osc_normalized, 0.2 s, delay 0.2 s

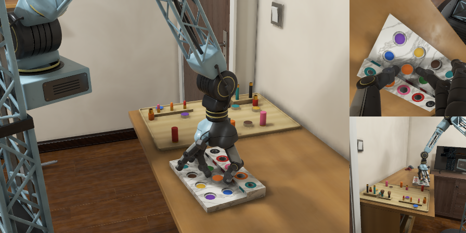R 357 -472 43, 1 0 -100, -26 96 0, 40, tips 0 -33 176, 30 111 167, 0 31 178, -30 110 168. Camera -374 -1220 690, 56 72 -41, 78 -63 -4

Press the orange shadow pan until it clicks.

[-0.025, 0.097, 0.043, 0.076, 0.014, 0.000, 0.47, 0.000, 0.000, 0.000, 0.000, 0.006, -0.005, 0.000, 0.000, 0.000, 0.000, 0.010, -0.010]
